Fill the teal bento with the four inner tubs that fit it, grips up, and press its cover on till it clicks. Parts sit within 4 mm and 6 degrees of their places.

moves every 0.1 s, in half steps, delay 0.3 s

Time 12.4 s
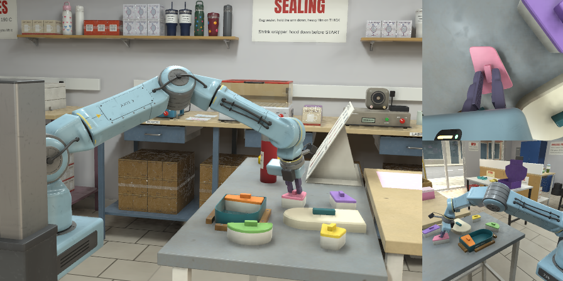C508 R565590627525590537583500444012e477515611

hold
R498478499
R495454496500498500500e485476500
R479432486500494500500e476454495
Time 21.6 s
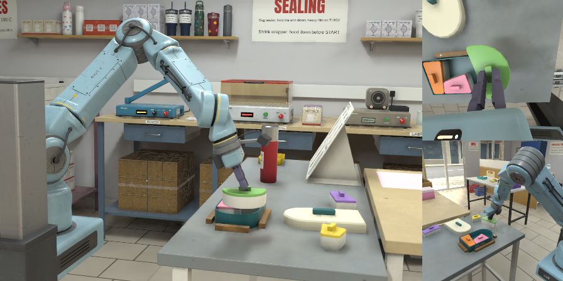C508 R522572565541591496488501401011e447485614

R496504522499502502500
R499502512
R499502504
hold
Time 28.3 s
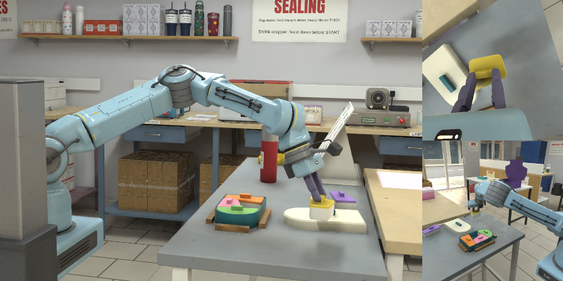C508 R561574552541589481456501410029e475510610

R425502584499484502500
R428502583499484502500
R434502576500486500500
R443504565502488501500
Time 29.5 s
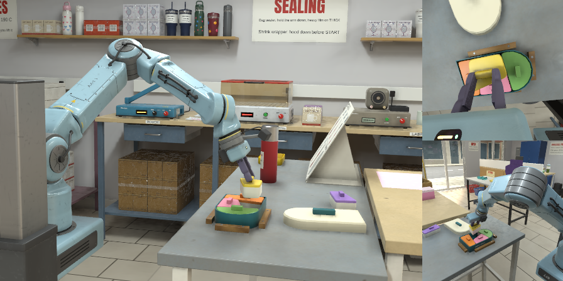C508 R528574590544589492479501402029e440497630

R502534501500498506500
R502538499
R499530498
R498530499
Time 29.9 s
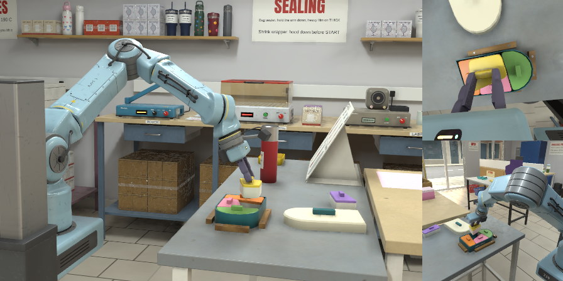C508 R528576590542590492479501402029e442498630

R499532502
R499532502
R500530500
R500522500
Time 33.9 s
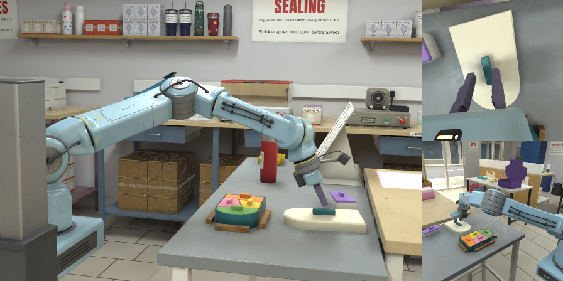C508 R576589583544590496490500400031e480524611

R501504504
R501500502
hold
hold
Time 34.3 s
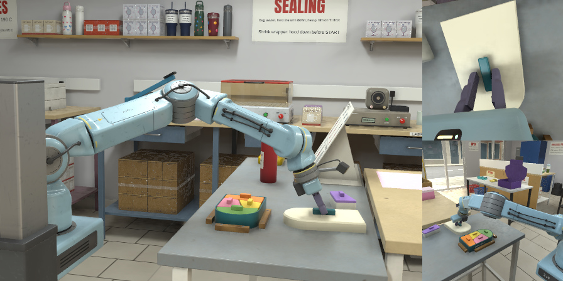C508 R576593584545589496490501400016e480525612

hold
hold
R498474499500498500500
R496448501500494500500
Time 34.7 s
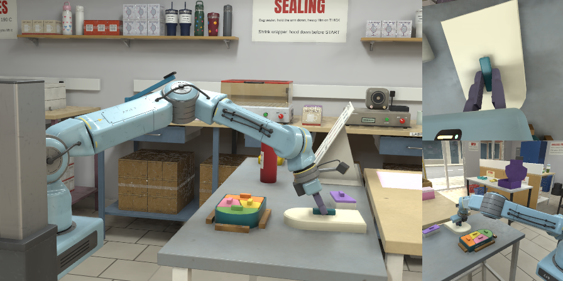C508 R576593584545589496490501400015e480525612

R486436504500482500500
R477444506499468502500e481440486
R473456507499462502500e482442482
R471470506500462500500
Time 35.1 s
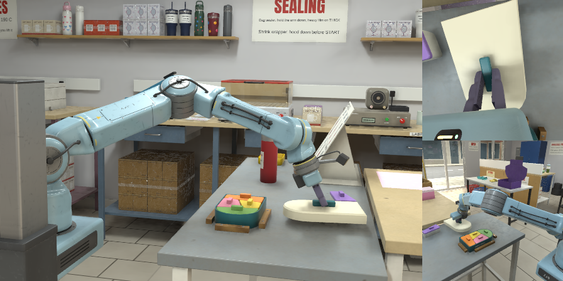C508 R575585584545589499497500400015e478518610

R472484504500462500500
R472486504502460501500
R472490504502462501500
R471494506500462500500
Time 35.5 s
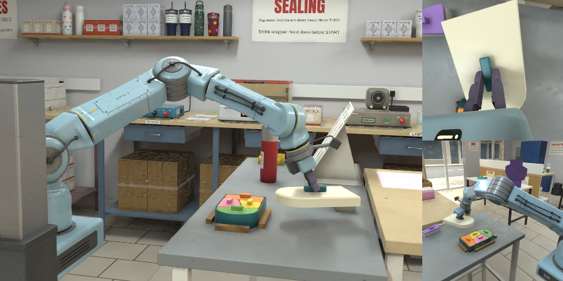C508 R569577585544589511525500403015e475506606

R471496506499462502500
R471496506499460502500
R469498505500460500500
R469498505500462500500
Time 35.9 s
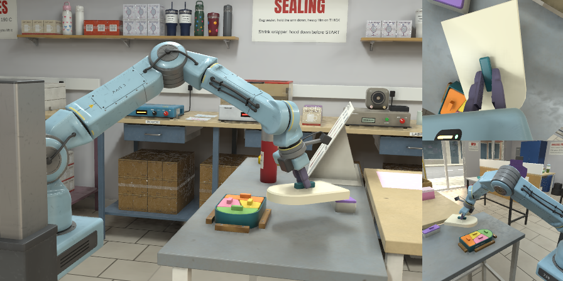C508 R563576586538589523552500414015e473498600

R470500504502462501500
R472500504502462501500
R470500504500462500500
R469502505500462500500
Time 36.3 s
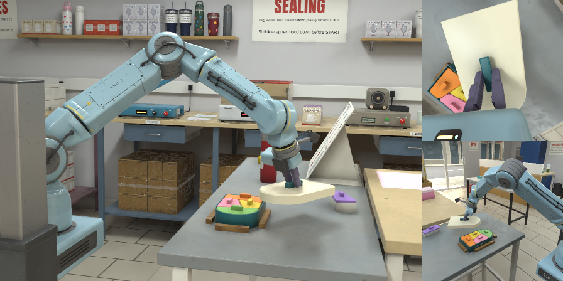C508 R556576587530589533574500433015e472493593

R470502504500462500500
R472500502499462502500
R474502503499468502500
R479504502500474500500
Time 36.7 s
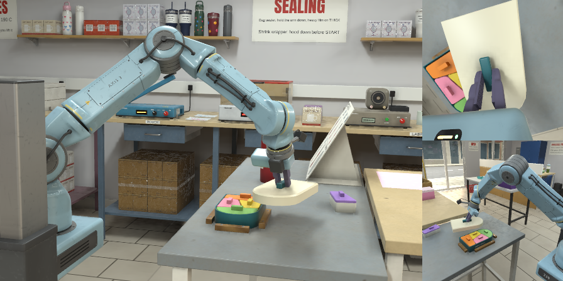C508 R550576588520589540590499457015e472490588

R485502502500482500500
R491500502500488500500
R496502501
hold
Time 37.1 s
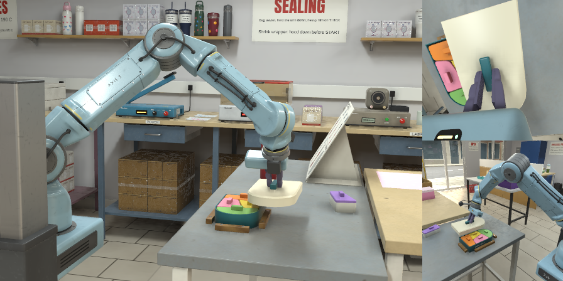C508 R545576588512589543597499476015e472489584

hold
hold
R476498505
R449500510
R427500516
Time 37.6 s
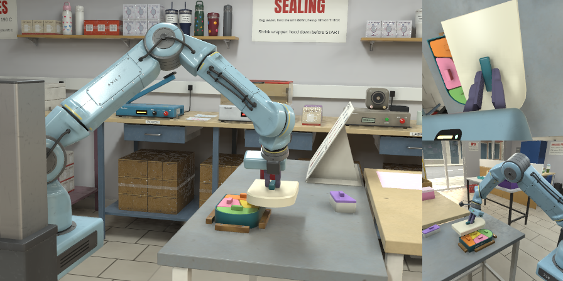C508 R545577589510589543598499478015e472489584

R420506518502500501500
R428516516
R449526512
R475528505
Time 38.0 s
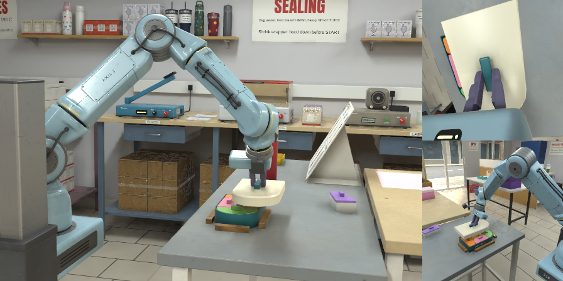C508 R531577591511589544597499478015e464481586

R491520502
R500516500
R500514500
R500510500
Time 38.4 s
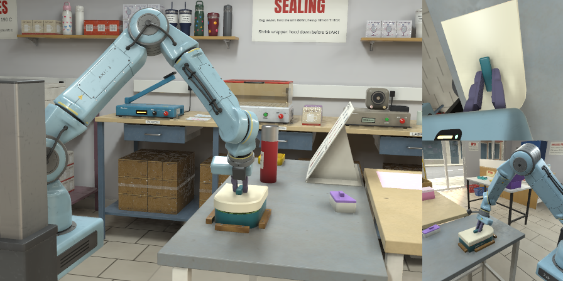C508 R524583593511589544598499478015e462480587

R501506498
R501504498
hold
R500504500
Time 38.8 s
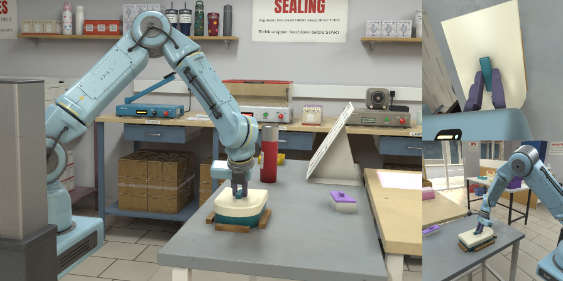C508 R524585593510589544598500478015e464481587

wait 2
R500512500
R500518500
R500524500
R500526500
R500528500
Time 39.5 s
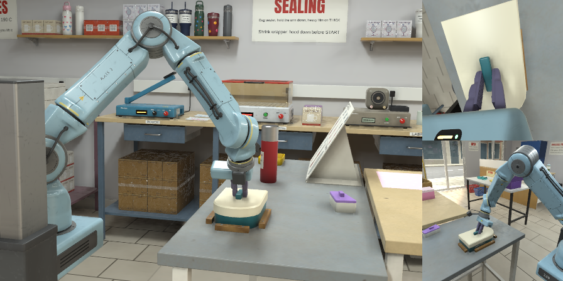C508 R524585593510589544598500478015e464482587

R500526500
R500516500
R500504500
R500494500
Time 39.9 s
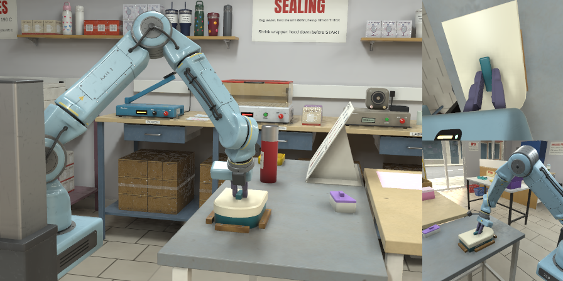C508 R524585593511589545598500478015e464482586

R500486500
R500486500
hold
hold
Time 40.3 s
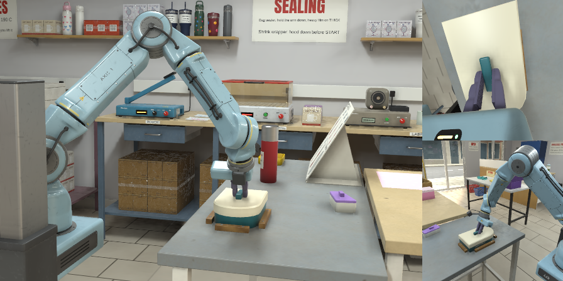C508 R524584593510589544598499478015e463481587

hold
R500502500
R500508500
R500510500
R499508498
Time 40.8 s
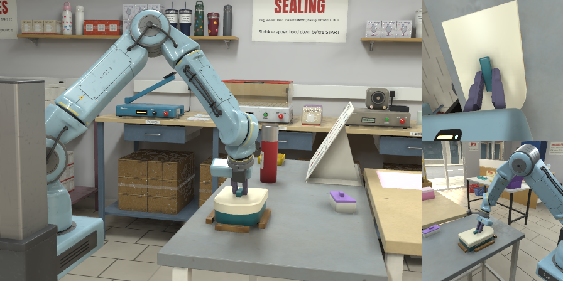C508 R524583593511589544598499478015e463481587

R499504498
hold
R500504500
hold
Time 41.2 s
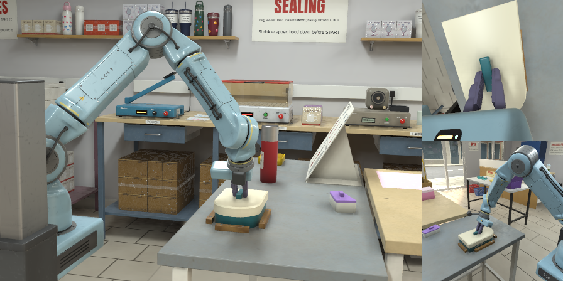C508 R524585593511589545597500478015e464481586

hold
R500502500
R500500500498498501510
R500500500498498501507
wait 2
R500496500500500500508
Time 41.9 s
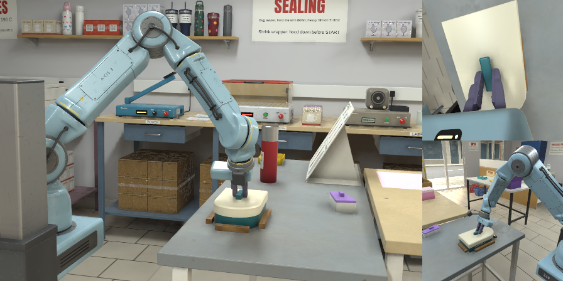C508 R524585593510589545598500478022e464481587

R500478500
R502456501
R500432500
R496418499500500500540
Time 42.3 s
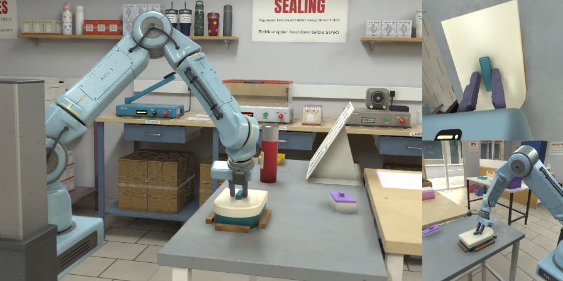C508 R524584593510589544598500479029e463481586

R485412495500500500540
R475424495500500500536
R463454491
R457478489
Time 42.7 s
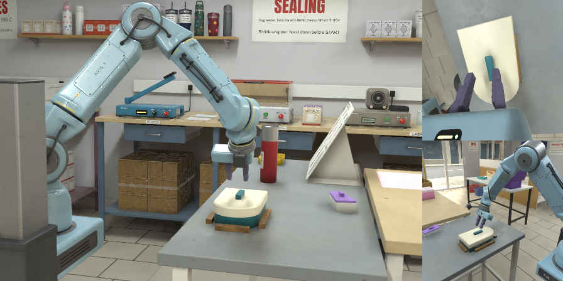C508 R523569593510589544598500479042e454473584

R464494489
R475500495
R488502499
hold
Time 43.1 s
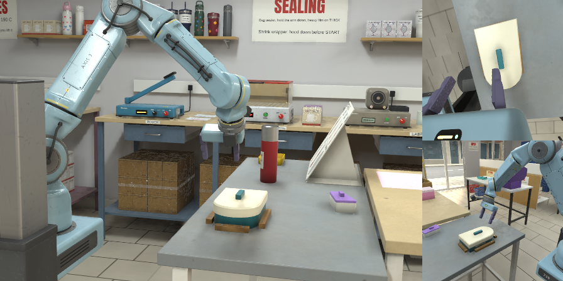C508 R515560590510589544598500478072e445466581

R500500500
hold
hold
hold
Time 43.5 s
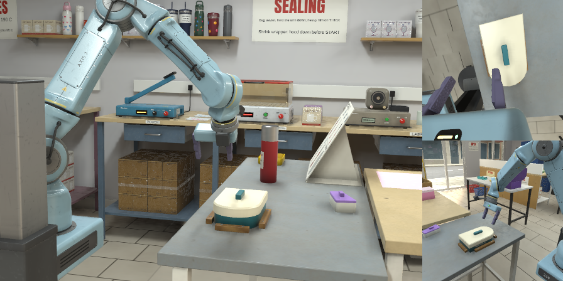C508 R513560590510589544598500479072e444466580

hold
hold
hold
hold
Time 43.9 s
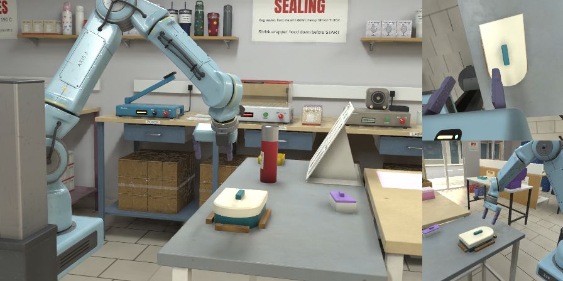C508 R513560590510589544598500479072e444466580

hold
hold
hold
hold
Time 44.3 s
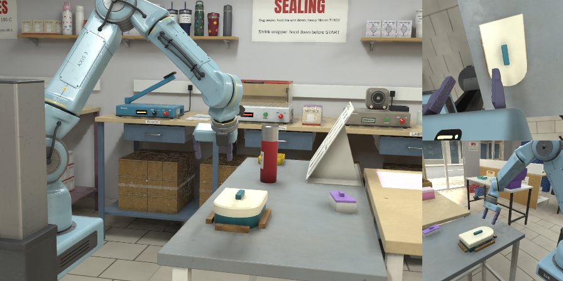C508 R513560590510589544598500479072e444466580

done
